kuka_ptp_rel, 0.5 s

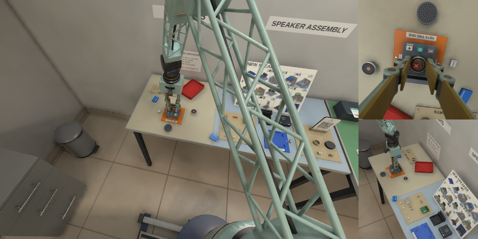R joints -32 57 99 0 24 32, 710 422 78, 0 0 -100, -1 100 0, 36. Torso joints 282. Base. Camera 51 227 901, 57 13 -81, 23 -97 0

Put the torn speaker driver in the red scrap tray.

PTP_REL {A1 0.21, A2 -1.91, A3 -0.04, A4 -0.01, A5 1.97, A6 -0.22}
GRIP(28.3)
